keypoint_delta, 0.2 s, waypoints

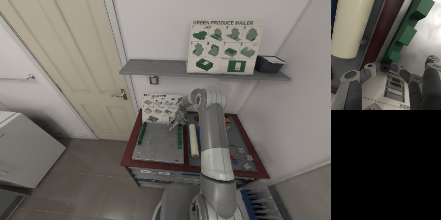R 139 826 653, -2 100 -2, -95 -2 -30, 21, tips 0 -26 175, 30 112 167, 0 18 176, -30 113 166. Base. Camera 892, 0 69 72, 100 0 0

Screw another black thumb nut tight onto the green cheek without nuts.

R500499500487500487513501517t500513496i500497502m500483494r500492505 B500500500
